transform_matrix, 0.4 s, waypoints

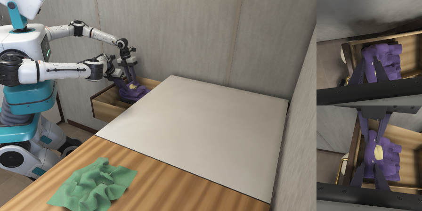R 505 216 744, 44 26 -86, 68 -72 14, 28. L 576 289 747, 17 -13 -98, 68 -71 21, 28. Base. Camera 341 -1152 1417, 24 83 -51, 96 -28 -1
right matrix: 0.579 0.684 0.443 0.505 0.650 -0.716 0.255 0.216 0.492 0.140 -0.860 0.744; gripper: 0.028
left matrix: 0.717 0.677 0.168 0.576 0.697 -0.706 -0.128 0.289 0.032 0.209 -0.977 0.747; gripper: 0.028
base: 0.000 0.000 0.000

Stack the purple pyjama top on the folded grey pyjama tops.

right matrix: 0.579 0.685 0.442 0.503 0.650 -0.716 0.256 0.219 0.492 0.139 -0.860 0.777
left matrix: 0.717 0.679 0.156 0.574 0.696 -0.709 -0.113 0.290 0.034 0.189 -0.981 0.780
